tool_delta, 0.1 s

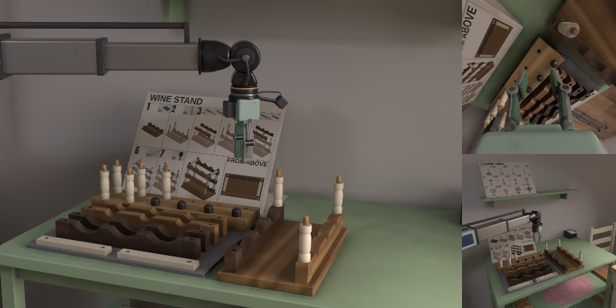R 34 362 1530, 1 100 0, 33 0 -94, 40. Camera 1336, 0 23 97, 100 -1 0

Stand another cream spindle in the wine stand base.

R446453501500499503500
